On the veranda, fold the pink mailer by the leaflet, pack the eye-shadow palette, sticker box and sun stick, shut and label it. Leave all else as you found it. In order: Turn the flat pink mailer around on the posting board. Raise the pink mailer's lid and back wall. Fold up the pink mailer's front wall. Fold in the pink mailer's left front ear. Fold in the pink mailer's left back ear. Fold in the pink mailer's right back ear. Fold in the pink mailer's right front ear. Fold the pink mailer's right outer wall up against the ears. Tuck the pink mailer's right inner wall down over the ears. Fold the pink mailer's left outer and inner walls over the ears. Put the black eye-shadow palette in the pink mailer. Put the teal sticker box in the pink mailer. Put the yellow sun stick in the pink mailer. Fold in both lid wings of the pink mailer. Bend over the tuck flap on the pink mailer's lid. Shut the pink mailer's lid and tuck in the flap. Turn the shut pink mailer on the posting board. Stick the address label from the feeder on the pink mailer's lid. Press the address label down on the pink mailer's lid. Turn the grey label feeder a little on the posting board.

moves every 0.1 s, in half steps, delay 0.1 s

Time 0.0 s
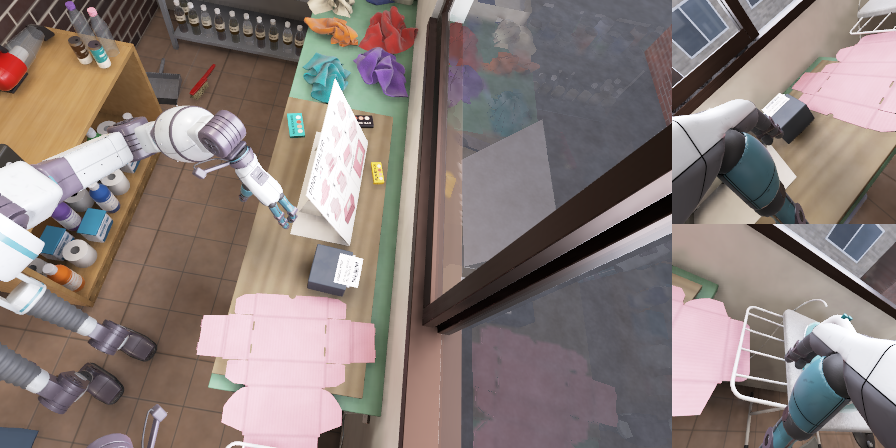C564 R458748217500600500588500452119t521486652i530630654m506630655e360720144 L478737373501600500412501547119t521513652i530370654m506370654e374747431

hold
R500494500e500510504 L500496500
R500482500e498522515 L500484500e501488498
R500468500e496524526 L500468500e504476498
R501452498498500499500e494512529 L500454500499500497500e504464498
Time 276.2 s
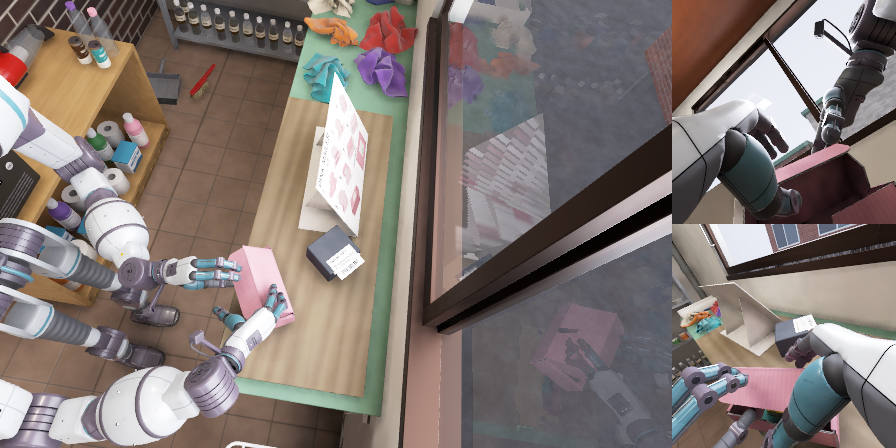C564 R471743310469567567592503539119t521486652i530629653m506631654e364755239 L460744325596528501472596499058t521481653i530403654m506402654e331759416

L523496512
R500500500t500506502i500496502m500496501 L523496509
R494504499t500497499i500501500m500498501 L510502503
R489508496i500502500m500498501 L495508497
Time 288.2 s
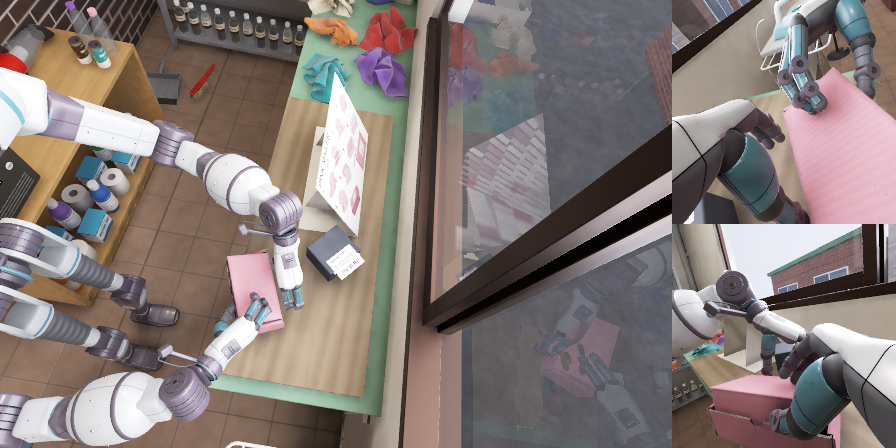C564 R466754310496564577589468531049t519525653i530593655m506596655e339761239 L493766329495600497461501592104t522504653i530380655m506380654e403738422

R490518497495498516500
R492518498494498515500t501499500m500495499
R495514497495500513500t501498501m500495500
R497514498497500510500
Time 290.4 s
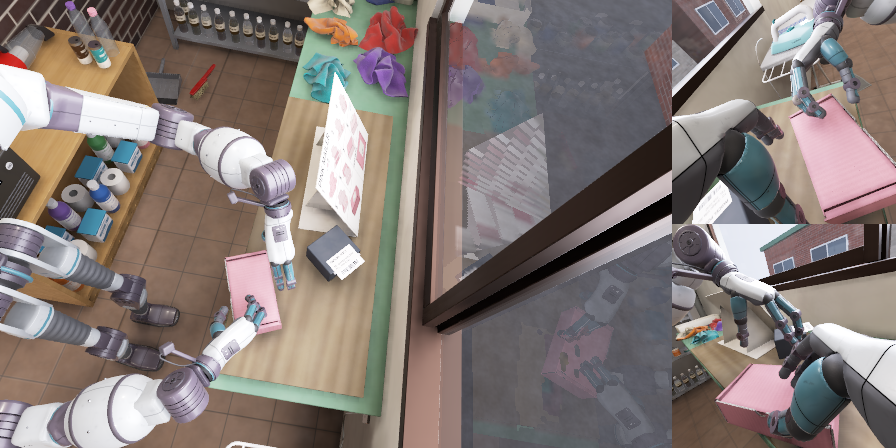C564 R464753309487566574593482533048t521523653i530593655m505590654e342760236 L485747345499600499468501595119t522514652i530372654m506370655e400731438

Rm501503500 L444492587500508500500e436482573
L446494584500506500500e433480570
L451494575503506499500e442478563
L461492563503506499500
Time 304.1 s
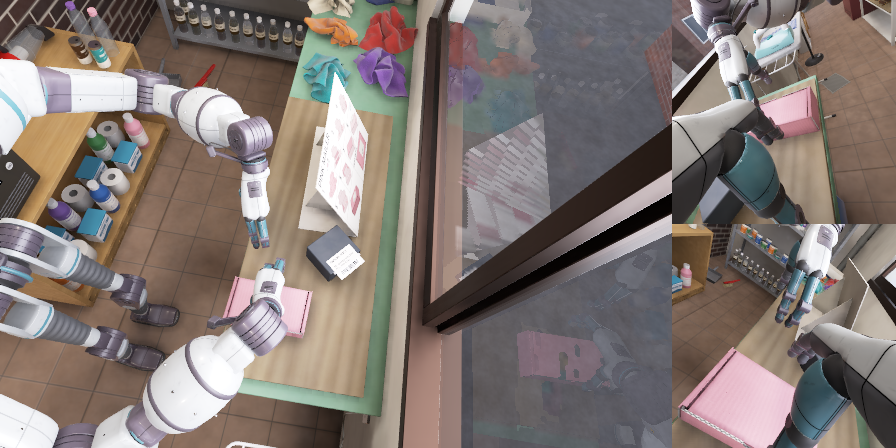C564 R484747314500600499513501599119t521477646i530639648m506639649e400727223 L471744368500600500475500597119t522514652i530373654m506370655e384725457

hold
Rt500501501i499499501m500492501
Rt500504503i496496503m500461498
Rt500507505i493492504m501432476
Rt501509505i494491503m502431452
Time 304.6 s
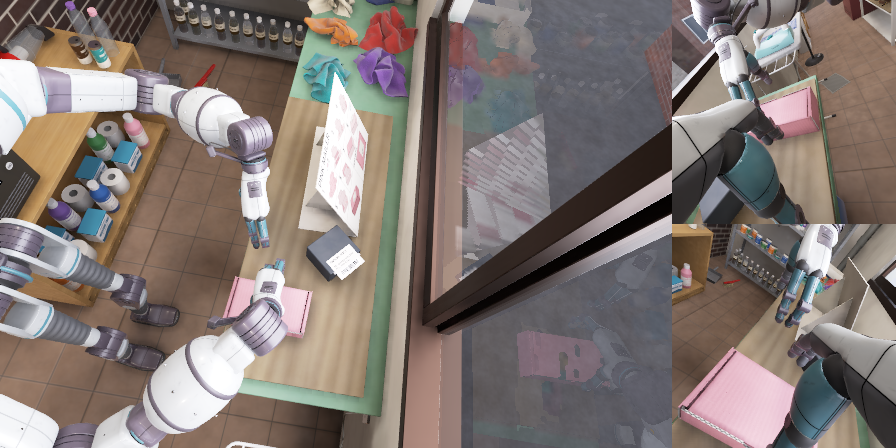C564 R484747314500600499513501599119t521479648i527638650m506611649e400727223 L471744368500600500475500597119t522514652i530373654m506370655e384725457

Rt500508503i496494502m502460455
Rt500503501
Rm501497491
Rt500499500m500498493
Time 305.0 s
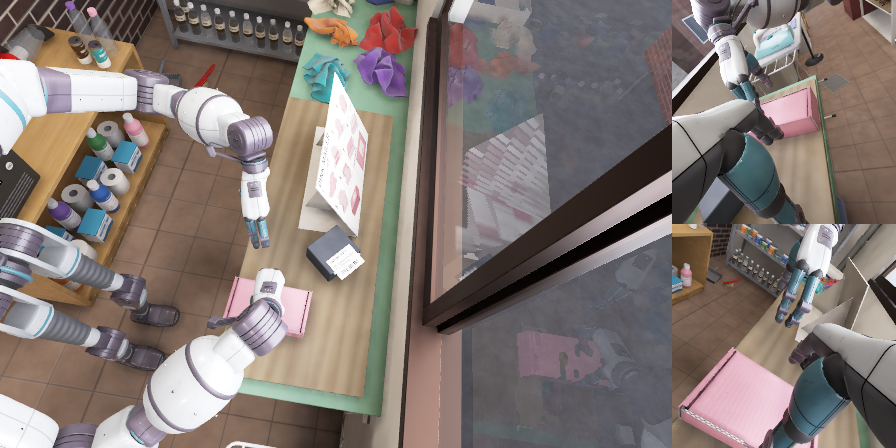C564 R484747314500600499513501599086t521487652i522630652m508556599e400727223 L471744368500600500475500597119t522514652i530373654m506370655e384724457

R502500501t500507502i500498501m500499494
R513500505t500511502i500495502
R524500507t500513501i500492502
R534498509506502497500t500511500i500490501
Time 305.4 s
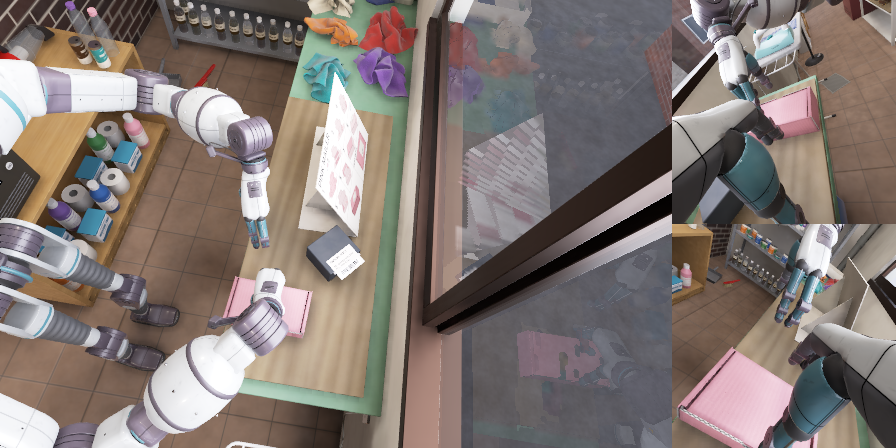C564 R485747315500600499513501599075t522495654i522626654m508555593e402726225 L471744368500600500475500597119t522514652i530373654m506370655e384724457

R538498506510504494500t500509500i500491500
R539500505514504492500t500509500i500492499
R539500505515504490500t500510499i500492499
R539500505517504491500t500511500i500491500
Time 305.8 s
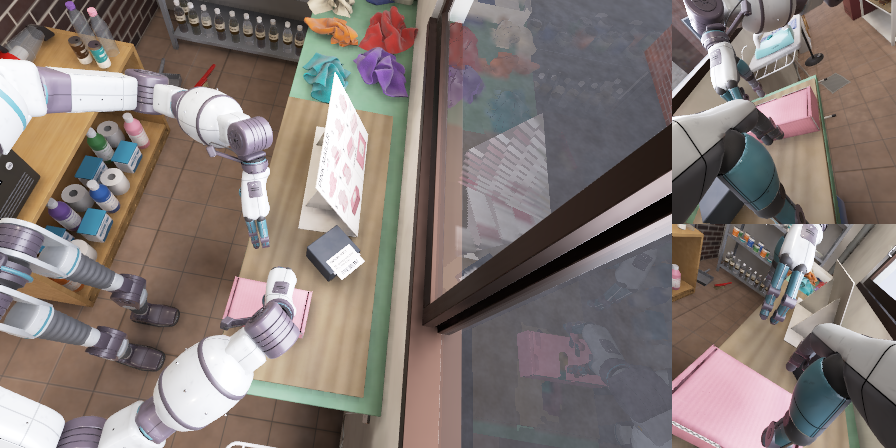C564 R494747316504600507515493599056t522507654i522612655m508555593e402727227 L471744368500600500475500597119t522514652i530373654m506370655e384724457

R537502504517504491500t500510500i500491500
R537504504517504491500t500510500i500490500
R536504503517504491500t500509500i500490500
R536502503517502494500t500508500i500489500
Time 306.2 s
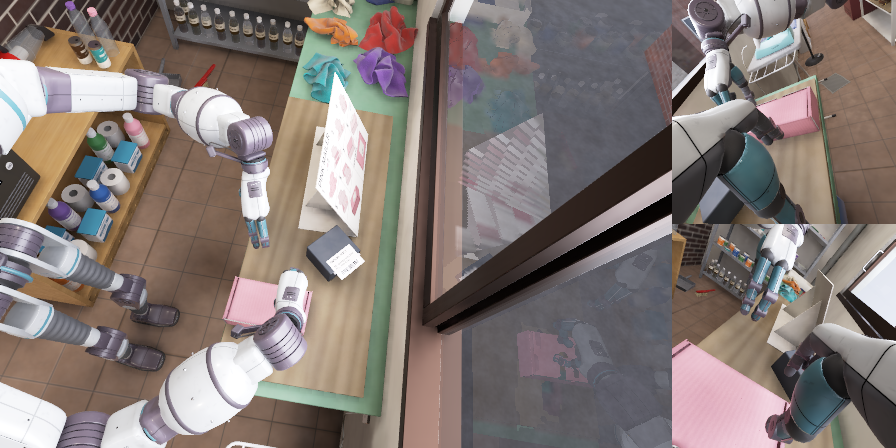C564 R502747317510598518517480597037t521520653i522600655m508555593e402729230 L471744368500600500475500597119t522514652i530373654m506370655e384725457

R534504502517502494500t500508500i501489500
R533504503517504494500t500509500i501489500
R531506502517504494500t500500499i500497500
R531506502517502494500t500504499i500494499m500500498
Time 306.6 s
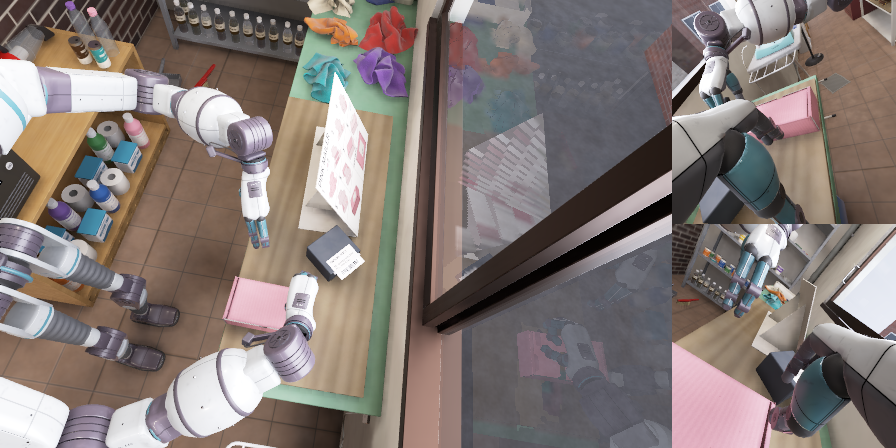C564 R509748318514594530518468593020t521530653i523587655m508554593e401731233 L471744368500600500475500597119t522514652i530373654m506370655e384725457

R530506504519502495500t500501500i500497500m500500501
R528506503518502497500m500500501
R527508505518504497500t500499500m500500501
R526508504516504496500t500504499i500495499m500500498
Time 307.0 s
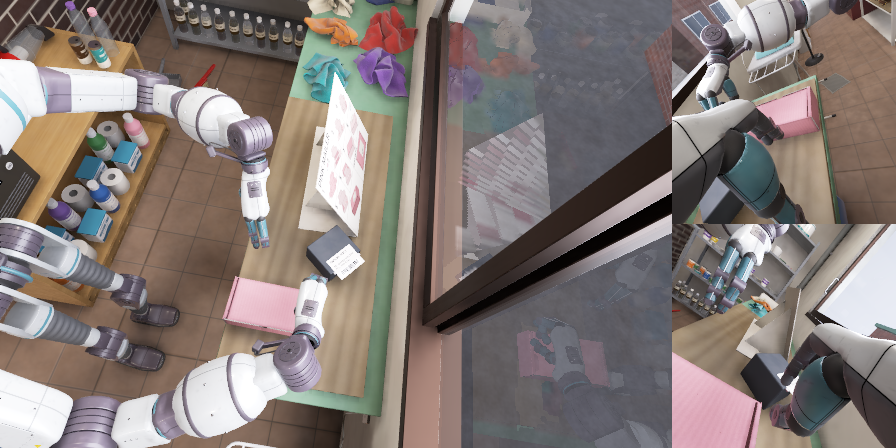C564 R515749319517589542518455588018t521531653i523584655m508554593e402733238 L471744368500600500475500597119t522514652i530373654m506370655e384724457

R524510503518504497500t500499500i500499500m501500500
R523506504518502497500t500502500i500497499m500500499
R522510506518502497500t500505499i501495499m500500497
R522510506518502497500t500500501i500502500m500500501
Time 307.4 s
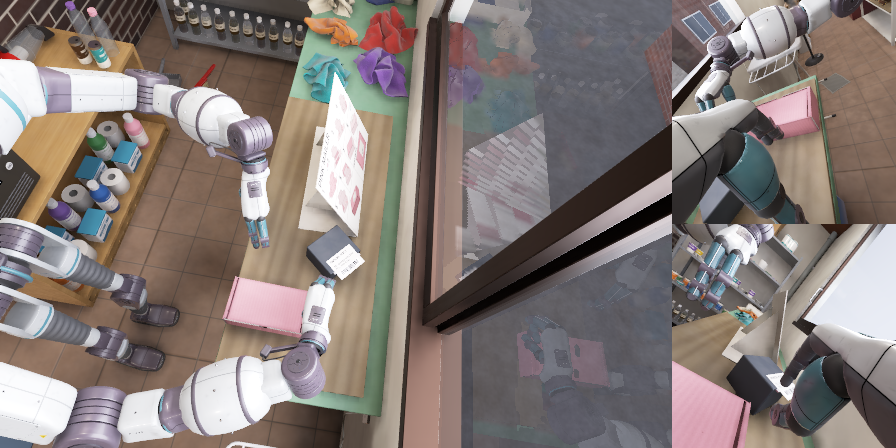C564 R520750320520582553518444581014t522533653i523581654m509554592e402735243 L471744368500600500475500597119t522514652i530373654m506370655e384724457

R519512507518504497500t500499501m500500502
R518510506518504497500
R517512507517504499500
R518510506517502499500
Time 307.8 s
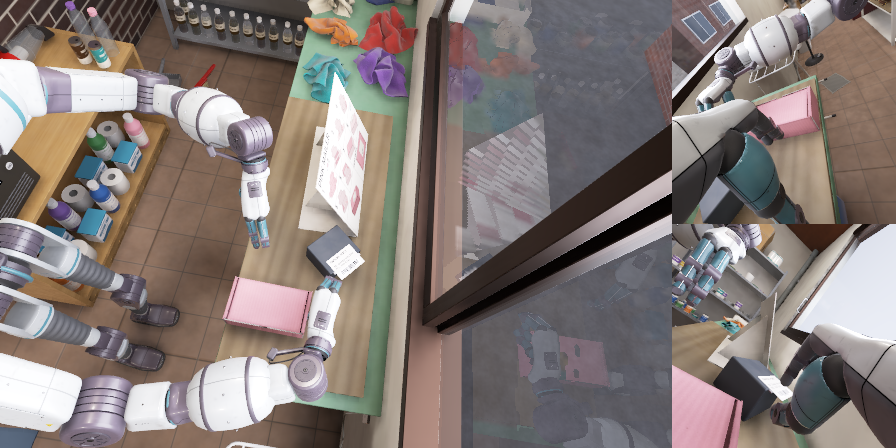C564 R525752322523574563518433572016t521533653i523583654m509554593e402736249 L471744368500600500475500597119t522514652i530373654m506370655e384725457

R517512507519502500500
R515512509519502500500
R513514510517502499500
R513512510513502498500
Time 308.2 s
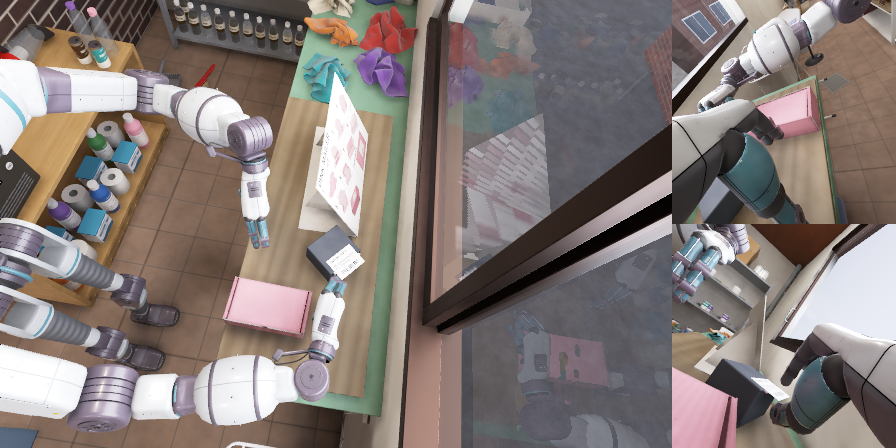C564 R528754324524565572519424562016t521533653i523583654m509554593e404736255 L471744368500600500475500597119t522514652i530373654m506370655e384725457

R511512509510502499500
R508506507
R502504504
hold
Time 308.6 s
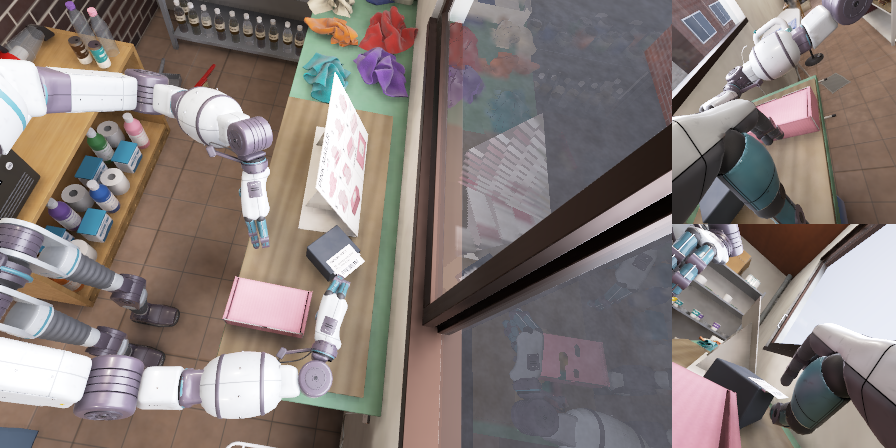C564 R530755326525560576519420557016t521533653i523583654m509554593e405735258 L471744368500600500475500597119t522514652i530373654m506370655e384724457

hold
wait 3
R499500497
hold
hold
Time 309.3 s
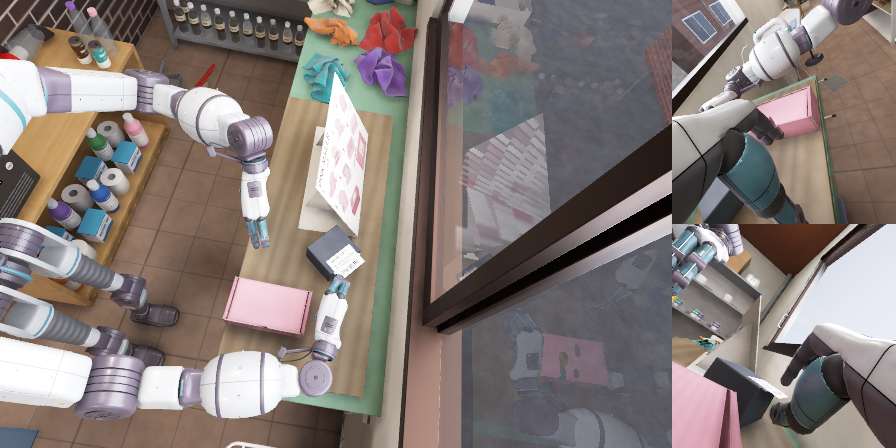C564 R530755326525560576519420558016t521533653i523583654m509554593e405735258 L471744368500600500475500597119t522514652i530373654m506370655e384725457

hold
R507502511
R512504523
R513506529
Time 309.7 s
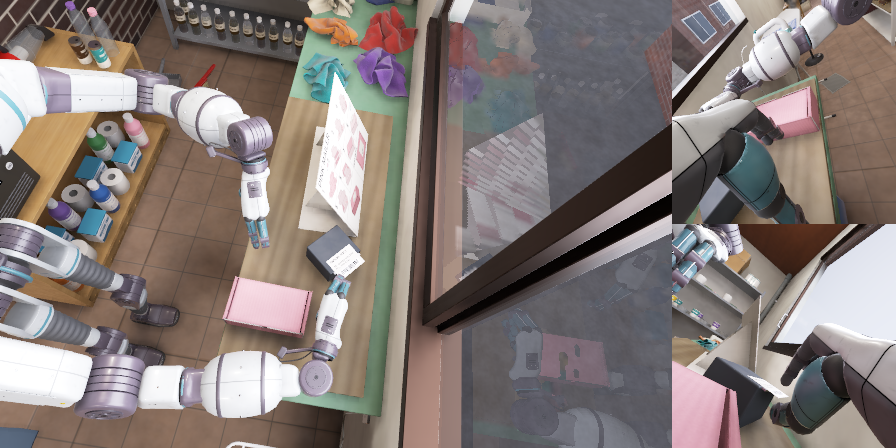C564 R531756328525560576519420557016t521533653i523583654m509554593e407734260 L471744368500600500475500597119t522514652i530373654m506370655e384725457

R510510529
R509510528
R508510526
R504506516
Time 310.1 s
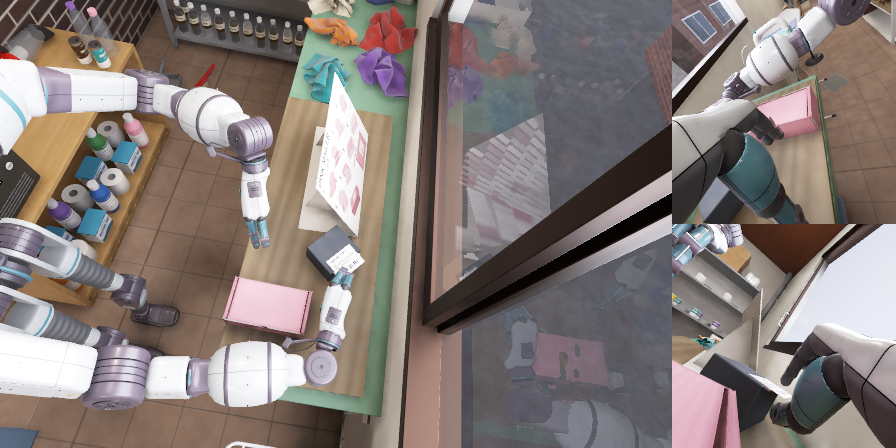C564 R533758333525560576519420557016t521533653i523583654m509554593e409732264 L471744368500600500475500597119t522514652i530373654m506370655e384725457

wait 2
Rt500502500
Ri500501500
Rt500506499i500497500m500500499
Rt500501500i500500501m499500500
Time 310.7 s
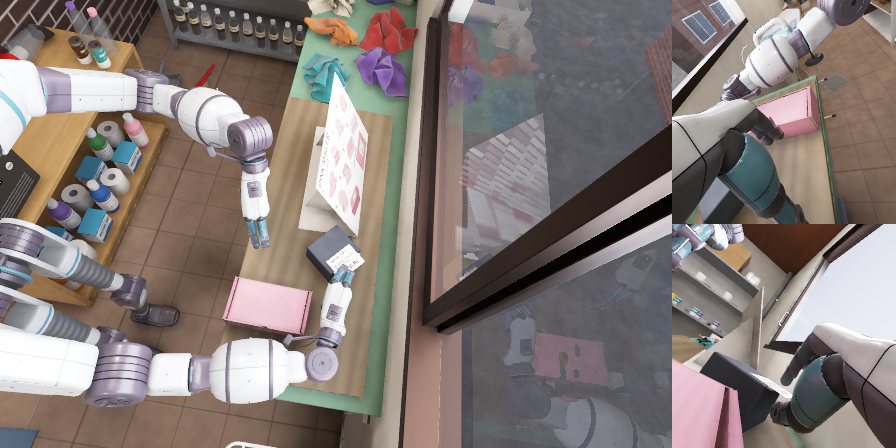C564 R533758334525560576519420557011t522536653i523582655m509554592e410732265 L471744368500600500475500597119t522514652i530373654m506370655e384725457

hold
Rt500505499i500495499m500500499
Rt500501500i500497500m500500501
Ri500498500m500500501
Rt500504499i501494499m500500499
Rt500501500i500498500m501500500
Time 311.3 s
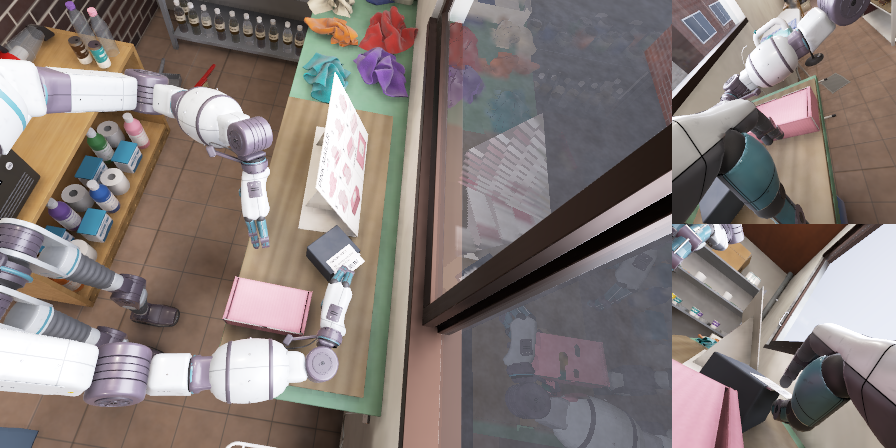C564 R533758334525560576519420557009t521538653i523580655m508554593e410732265 L471744368500600500475500597119t522514652i530373654m506370655e384725457

Rt500505499i500494499m500500498
Rt500498501i500501501m500500501
Rt500499500i500499500
Rt500506499i501493498m500500499
Rt500502500i500498500m500500501
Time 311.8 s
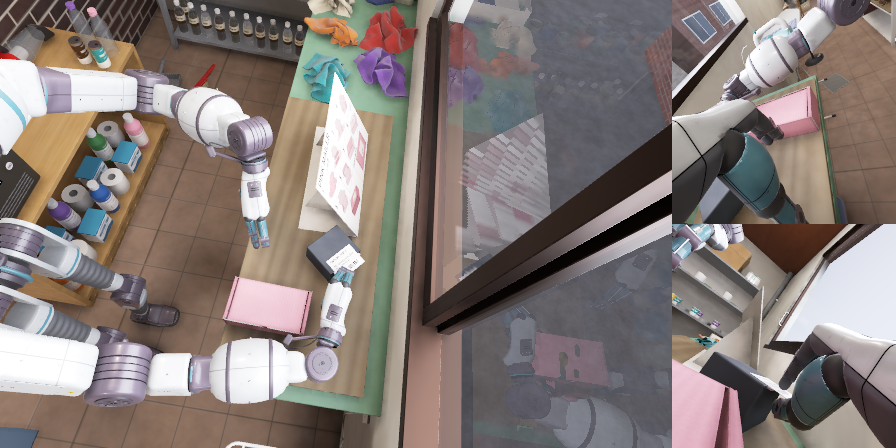C564 R533758334525560576519420557002t522541653i524574654m508554592e410732265 L471744368500600500475500597119t522514652i530373654m506370655e384725457

Rm500500501
Rt500504499i500496499m500500498
Rt500500501i500500501m500501500
Rt500502499i500497499m500500499
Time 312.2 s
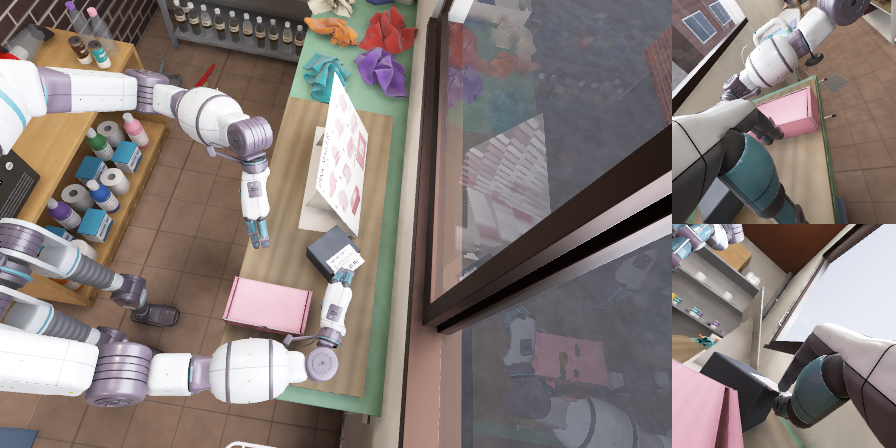C564 R533758334525560576519420557000t522545652i524571654m509554591e410732265 L471744368500600500475500597119t522514652i530373654m506370655e384725457

Rt500507498i501493498m500500497
Rt502515495i503484494
Rt501515496m500500496
Rt501511497m500500496
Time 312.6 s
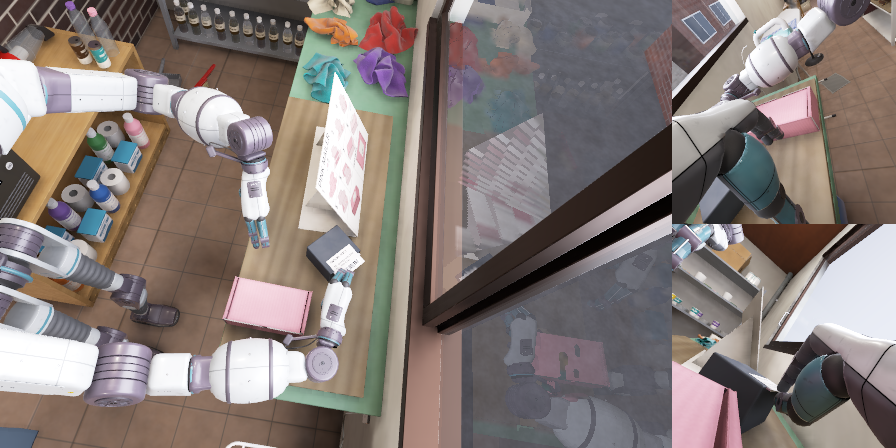C564 R533758334525560576519420557000t522550651i525568654m509555588e410732265 L471744368500600500475500597119t522514652i530373654m506370655e384724457

Ri502486495m500500496
Rm500500496
Rm500500496
R502504501m500500496
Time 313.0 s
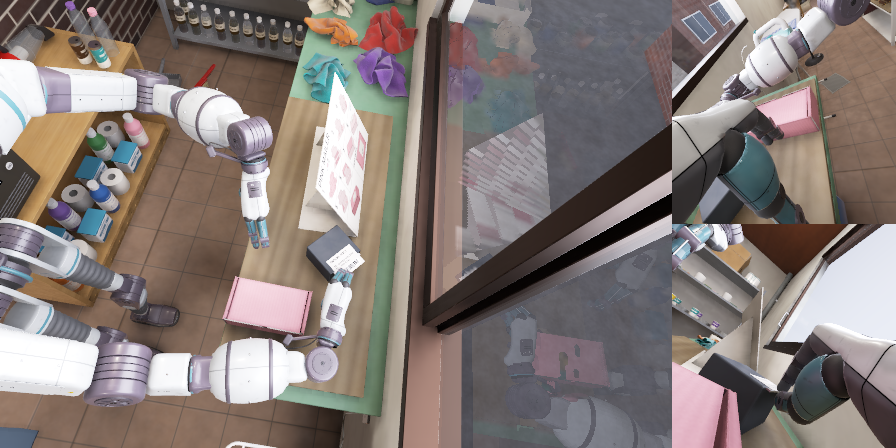C564 R533758334525560576519420557000t521550651i525568654m509555583e410732265 L471744368500600500475500597119t522514652i530373654m506370655e384725457

hold
Rt502510496m500501497
R498496503
R496488507
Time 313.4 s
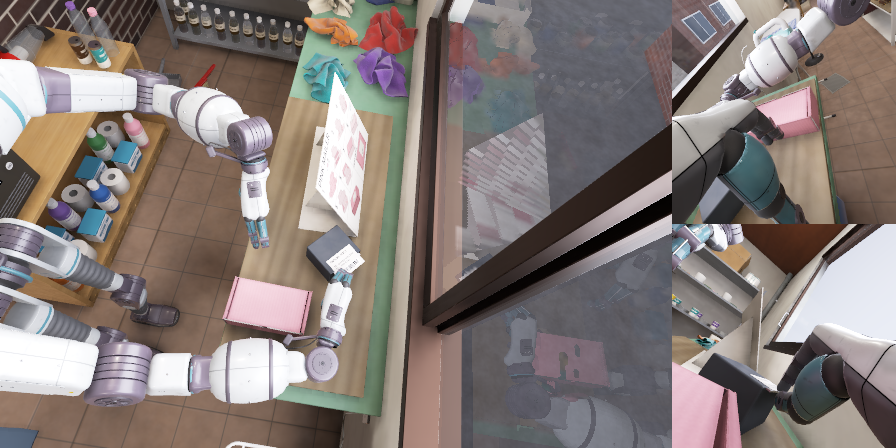C564 R533757334525560576519420557000t521550651i525568654m509556579e409732265 L471744368500600500475500597119t522514652i530373654m506370655e384725457

R493484508503500499500
R491484507505500499500
R491484507508500498500t503511497
R491480507508500498500
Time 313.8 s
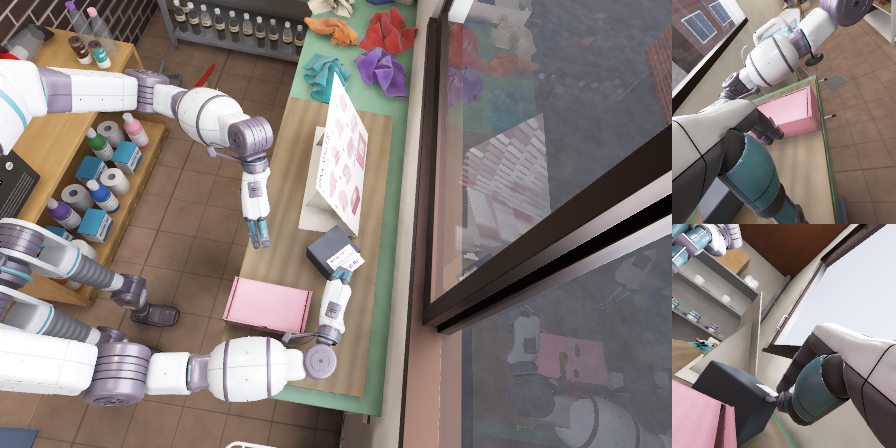C564 R532754336526558577518418555000t518549651i525564653m509556579e408734265 L471744368500600500475500597119t522514652i530373654m506370655e384725457

R489472507511500497500t506513496
R488466509511500497500t508515495i501493497
R489460507509500496500t509516495i501494498
R491452507508500498500e492504498
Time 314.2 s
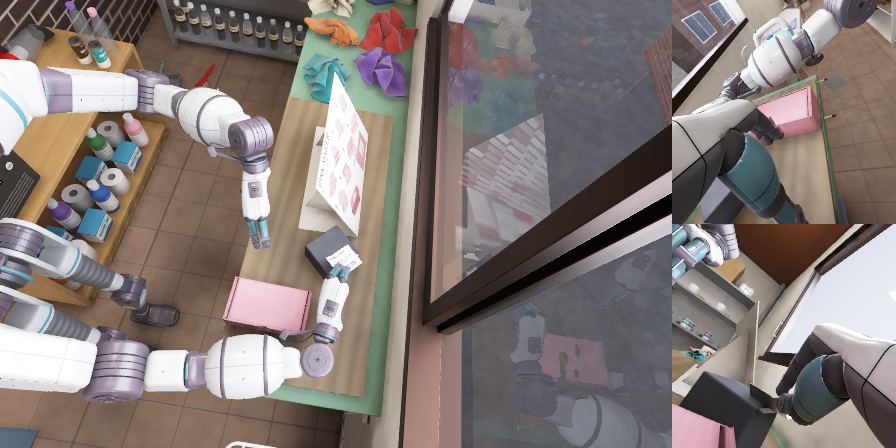C564 R530749338527553581516415550000t518547652i526563652m509556579e405736267 L471744368500600500475500597119t522514652i530373654m506370655e384725457

R495440501505500499500e494500490
R498426496e498498487
R500444493i502491497e501498491
Re499502497
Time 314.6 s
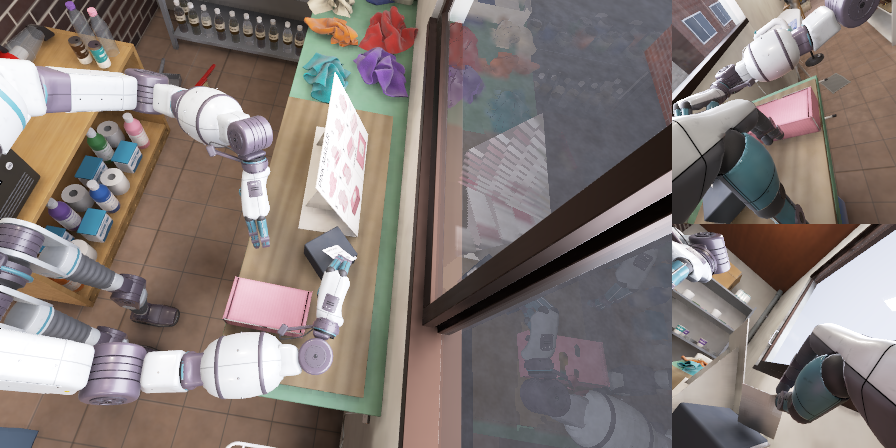C564 R530737338527551582516414548000t521549652i526564653m509556579e405736265 L471743368500600500475500597119t522514652i530373654m506370655e384724457

R501510503t506515494i501490496
Rt505510497i500495498
Rt505506499i499500500
Rt505506498
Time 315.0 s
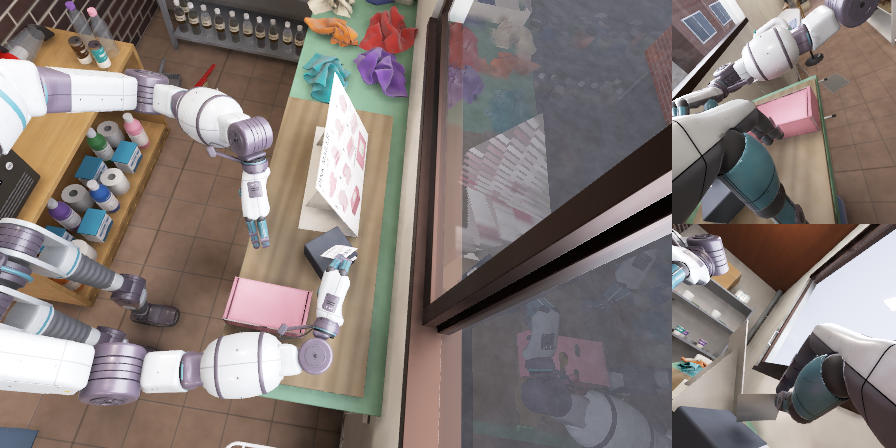C564 R530738338527551582516414548000t521549652i525565653m509556579e405736265 L471744368500600500475500597119t522514652i530373654m506370655e384724457

Re504496474
Rt503505498i500497499e506490450
R502500497i500495498e510484441
Ri501496499e511480446
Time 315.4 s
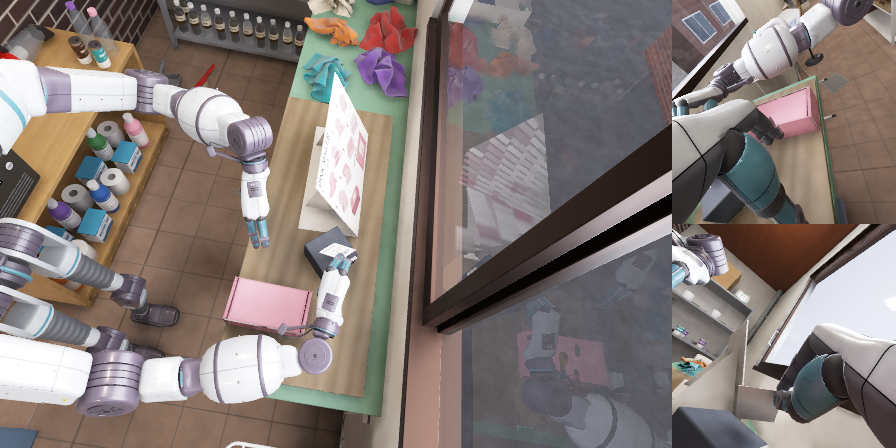C564 R530738338527551582516414548000t523550652i525566654m509556579e406735257 L471744368500600500475500597119t522514652i530373654m506370655e384724457

Re512478449
Re512476452
Re514476453
Re515472455
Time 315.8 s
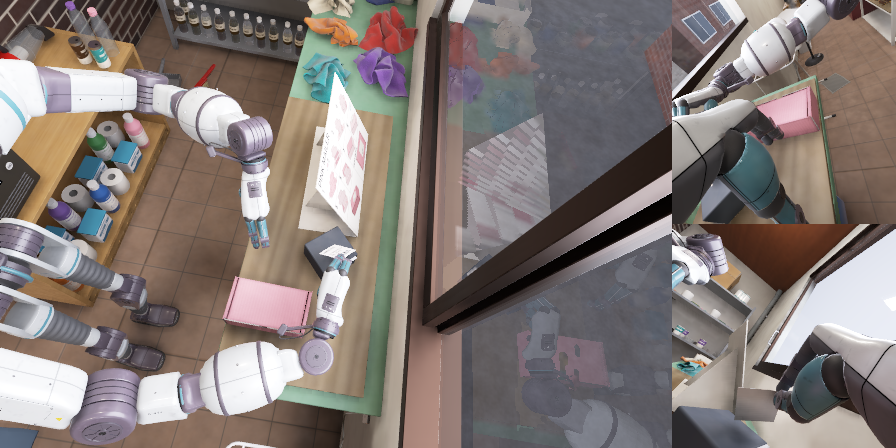C564 R530738338527551582516414548000t523550652i525566654m509556579e409730247 L471744368500600500475500597119t522514652i530373654m506370655e384724457

Re512476463
Rt501505499
hold
hold
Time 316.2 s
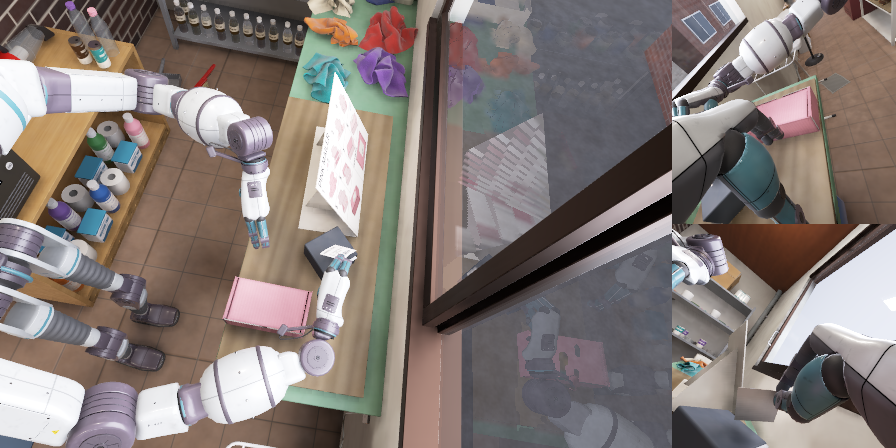C564 R530738338527551582516414548000t523550652i525567654m509556579e410727242 L471744368500600500475500597119t522514652i530373654m506370655e384725457

Ri500495498
R500500500
R493496496498506499500
R478484487494518499500
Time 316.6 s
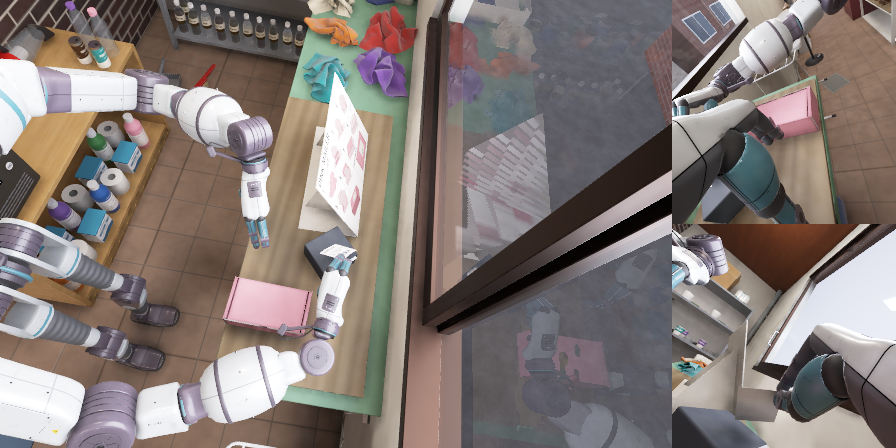C564 R530738338527551582516414548000t523550652i525566654m509556579e410727242 L471744368500600500475500597119t522514652i530373654m506370655e384724457

R461474479489528498500e440520413
R451474476490532497500t502507498i501494498e436514404
R449482477491532495500t501509497i501492497e438508412
R450496478493534496500t502511496i502490496e444502418
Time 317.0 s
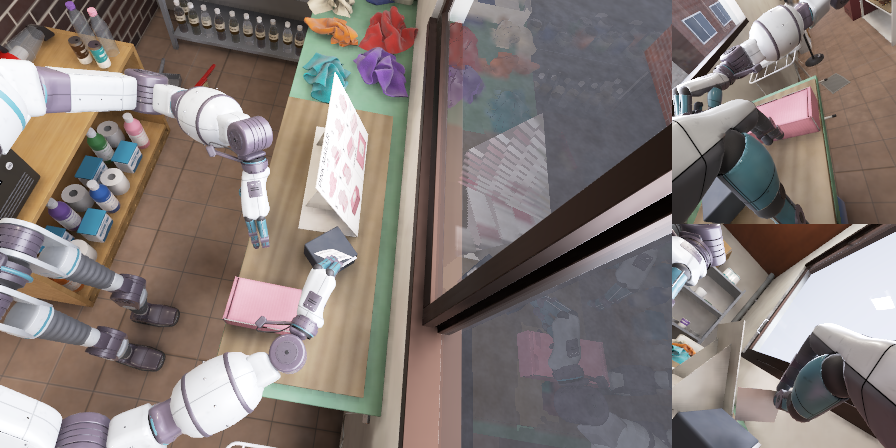C564 R521733333545556569526417550000t523550652i525566654m509556579e397730223 L471744368500600500475500597119t522514652i530373654m506370655e383724457

R454494480495534497500t502512496i502488496
R452496479496534495500t502514495i502487495
R450498478497532494500i502486495
R450502478500534493500t502514495
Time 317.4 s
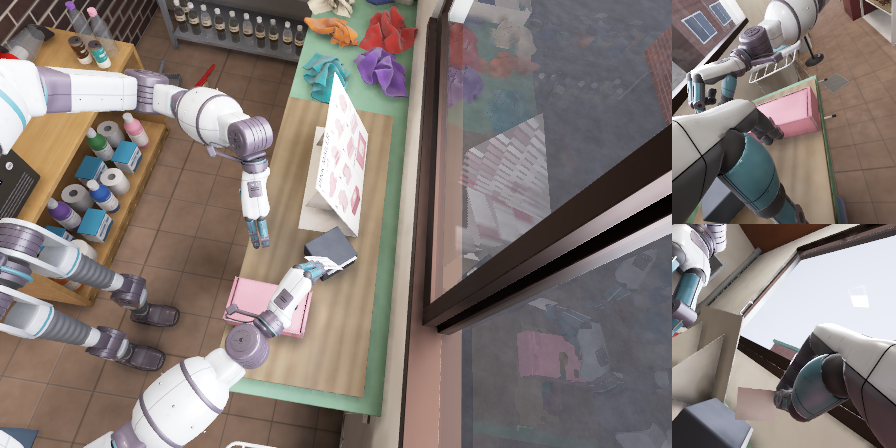C564 R512733328562557554535418546000t523551652i525566654m509556579e391722205 L471744368500600500475500597119t522514652i530373654m506370655e384724457

R451504476501534494500 L509502493500496500500
R451510476500534496500 L528510477498488499500
R454510475500534496500 L547516460496482500500
R454508475503534495500 L555518454497478498500
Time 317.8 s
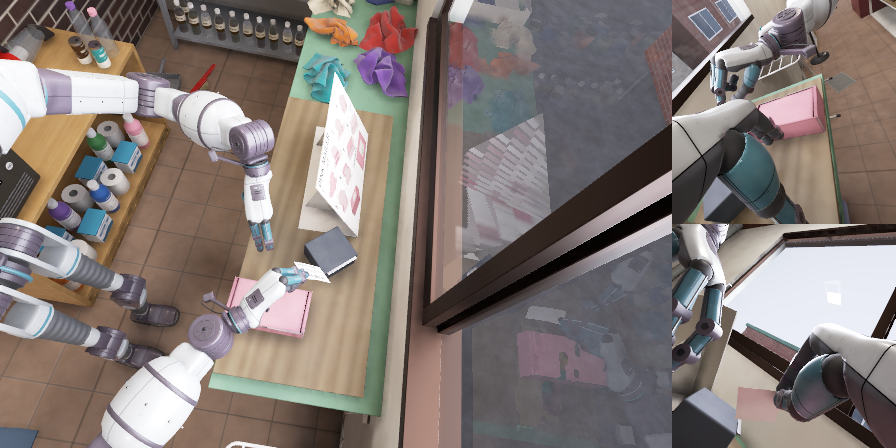C564 R502734323576554538542416535000t523551652i525566654m509556579e387717197 L476746363500600498468502595119t522514652i530373654m506370655e386727453

R454510475505534496500 L554516453497478498500
R453510477506534497500 L545514455497480498500
R454508480509534496500 L538514460498484496500
R456508481509534496500 L534516462498486496500
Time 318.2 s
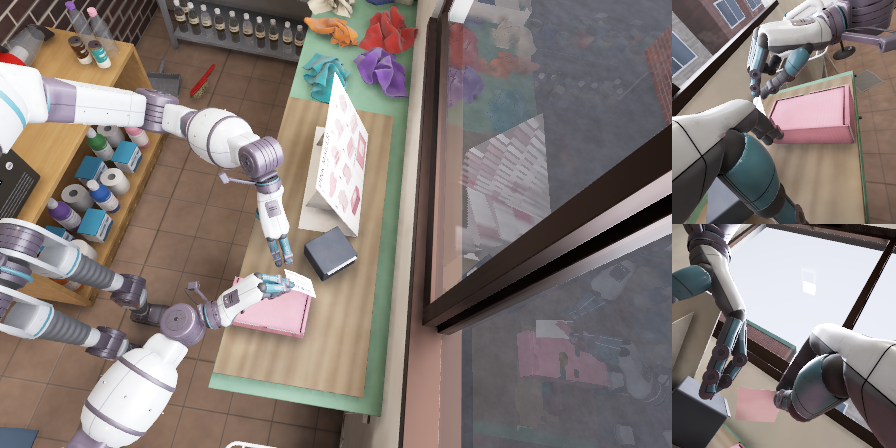C564 R493736317584551521547414521000t523551652i525566654m509556579e379725198 L486749354501600496455504589119t522514652i530373654m506370655e392732444

R457510479509534496500 L534514462499486497500
R459510478510534499500 L534514462499486497500
R468508483509528501500 L528512465499488497500
R485504491504516500500 L517508480
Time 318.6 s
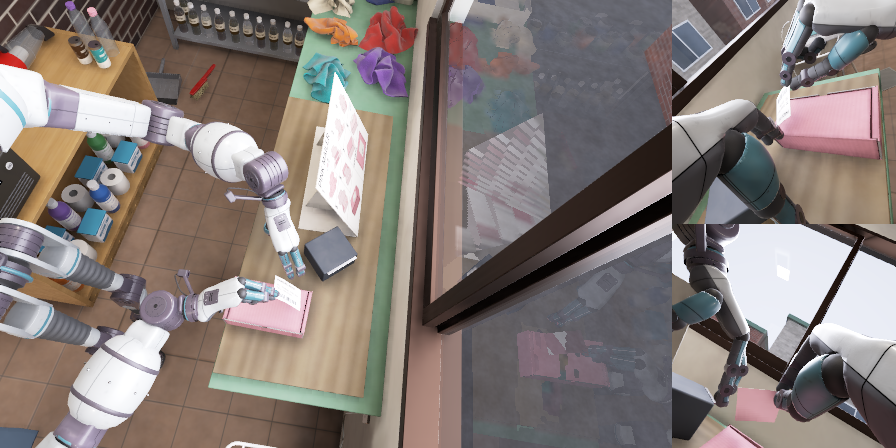C564 R484738312587549506549413504000t523551652i525566654m509556579e371734204 L492752346502600496447505585119t522514652i530373654m506370655e395735436

L506502494
R502500501
hold
hold
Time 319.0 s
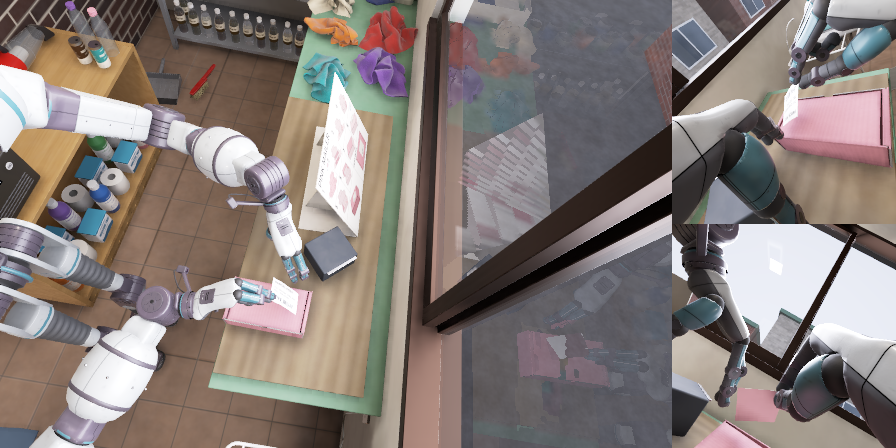C564 R484738312587549504549413502000t523551652i525566654m509556579e370735205 L493752346503600496446505584119t522514652i530373654m506370655e396736435

R496512495 L497500498497504498500
R489524491500498500500 L495502492493510496500
R486534489500496500500 L493504489491512495500
R486532489e486496485 L492502486493512496500
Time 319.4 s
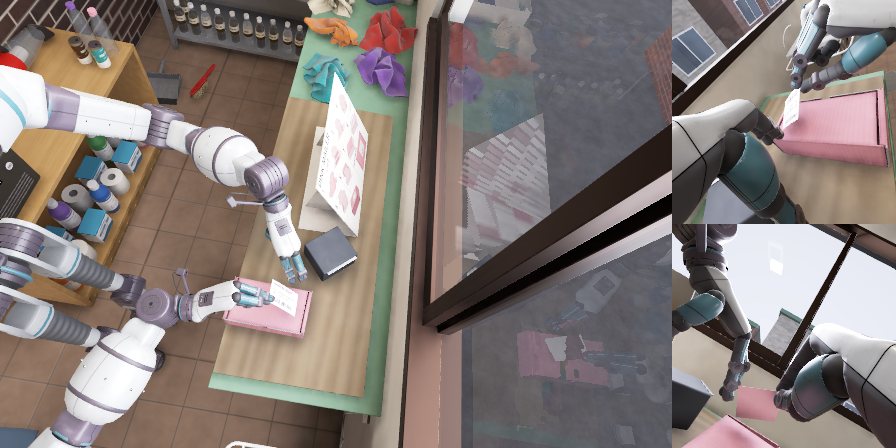C564 R482742310587549505549413503000t523551652i525566654m509556579e368735204 L492753344505600492451510587119t522514652i530373654m506370655e394736436

R486532489500496500500 L491504483494512499500
R488532488500496500500 L493504480494512499500
R488532488500496500500 L493506477495510497500
R487530490 L491504476495510497500
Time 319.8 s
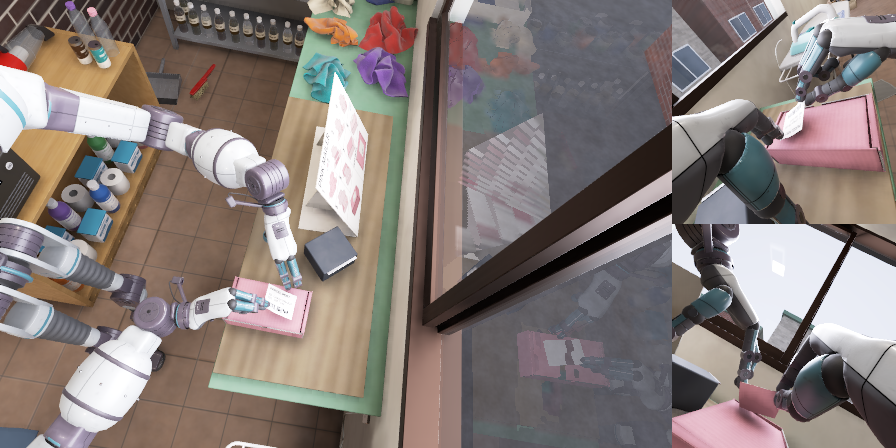C564 R479748308587549507549413504000t523551652i525566654m509556579e365735201 L491753340506599487458514590119t522514652i530373654m506370655e394737435

R488524493 L490504478495512497500e498510485
R491522495 L492504482494510499500
R496518495 L495504488496506500500
R497518498
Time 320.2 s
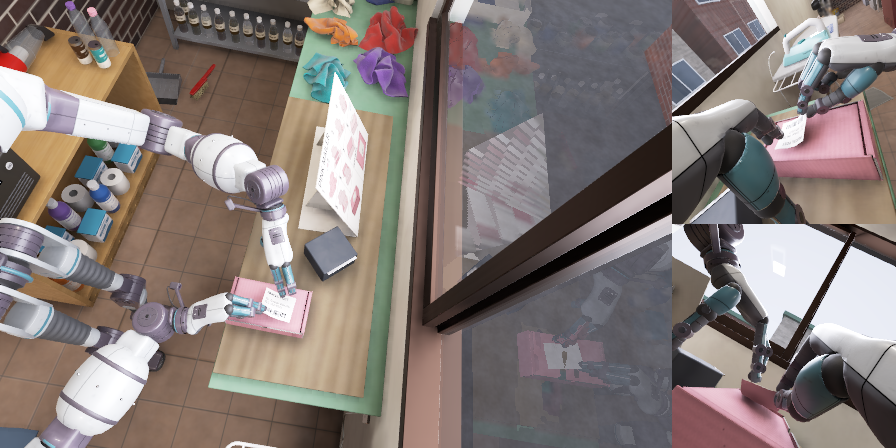C564 R477753307587549508549413504000t523551652i525566654m509556579e362735200 L489754336506598483465518592119t522514652i530373654m506370655e393739432

R498510499
hold
hold
hold
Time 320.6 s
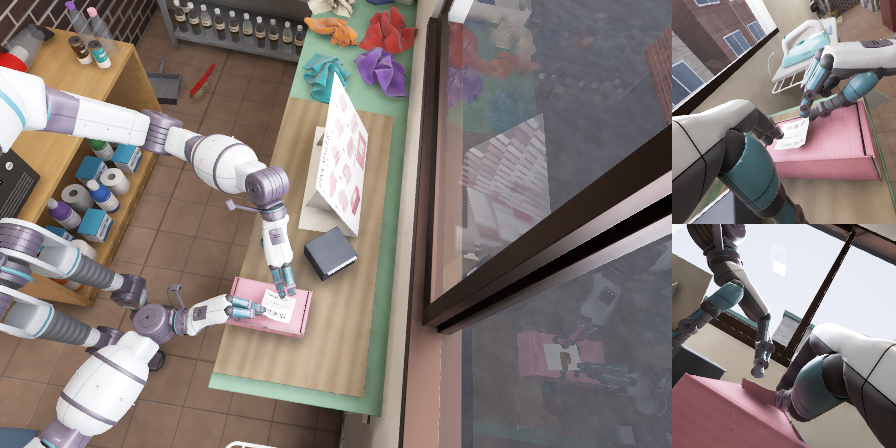C564 R477754307587549507549413504000t523551652i525566654m509556579e362736200 L489754336506598483465518592119t522514652i530373654m506370655e393739432

R498500499500494500500 L494508494
R497502498500490500500 L488514488498500499500
R496502495500490500500 L486518485
R495500497500490500500 L486516485498500499500
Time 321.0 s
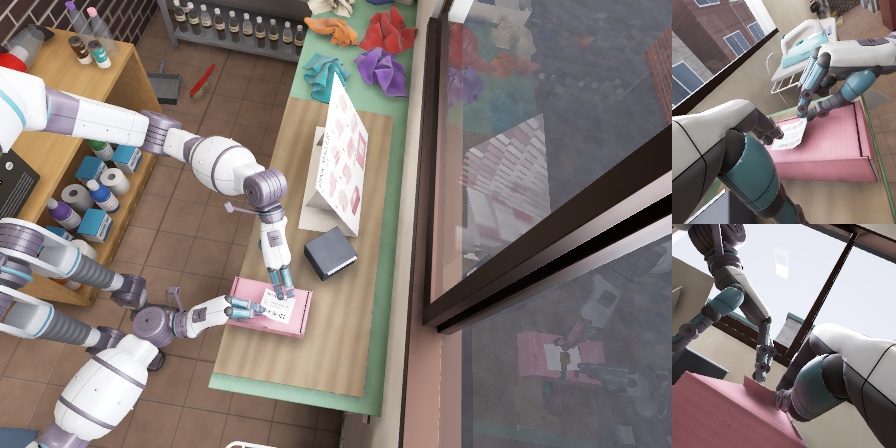C564 R477755307586549512548413507000t523551652i525566654m509556579e361734198 L487757334506598482465519592119t522514652i530373654m506370655e391740432

L488514486497500498500
R498500499 L487516487
L489518491
R500500500 L492516493498500499500
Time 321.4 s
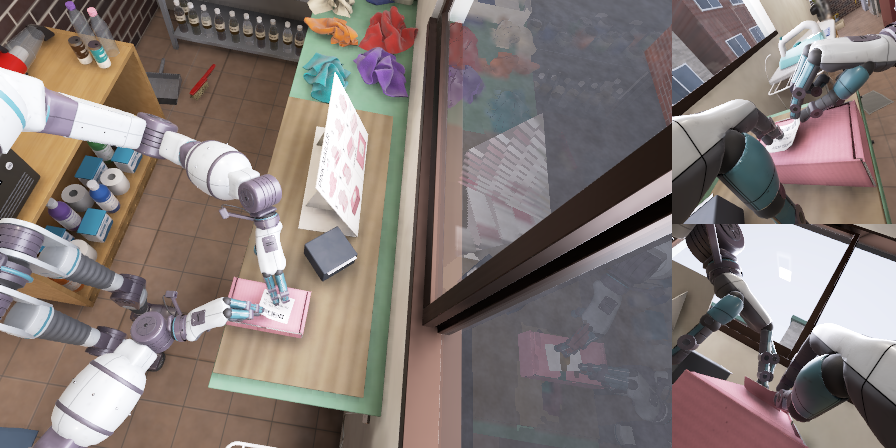C564 R476755306586549514548413508000t523551652i525566654m509556579e361732196 L485760331507598481465520591119t522514652i530373654m506370655e388742431

L496516495
L497516498
L497516498
Rt501515494 L497518498
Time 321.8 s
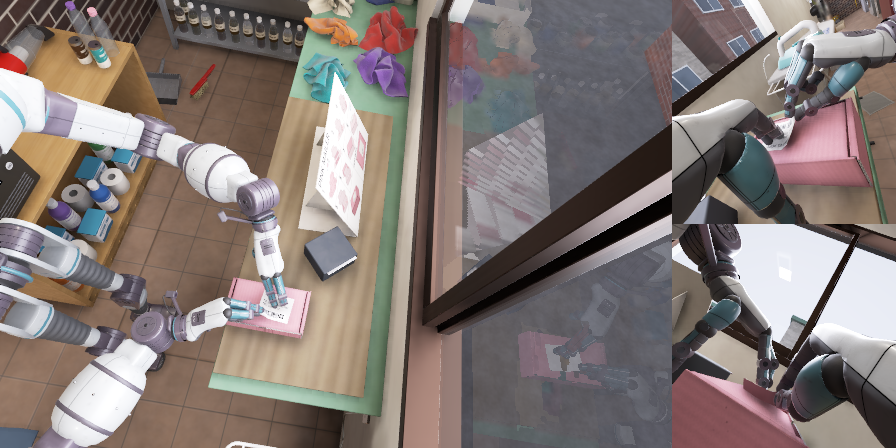C564 R476755306586549514548413508000t523550652i525566654m509556579e361732196 L484762331508598480465522591119t522514652i530372654m506370654e386743431

Rt501512496i502489496 Li500497499
Rt501514495i502487495 L498516499
Ri503486494 L499514497
Rt501509497i502491497
